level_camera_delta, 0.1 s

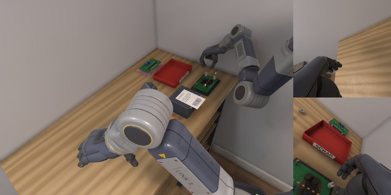R 280 615 820, 0 100 -1, -77 0 64, 22, tips 15 28 125, 24 65 125, 6 66 126, -10 40 66, -21 39 60. L -123 420 214, 0 100 0, 96 0 -28, 96, tips 15 12 123, 21 -106 124, 4 -106 125, -13 -107 122, -28 -104 102. Base. Camera 697, -6 71 70, 100 9 0

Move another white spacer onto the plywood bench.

R500504499501500500501t500500500i500500500m500500500r500500500l501500499 L500500500500500500500 B500500500
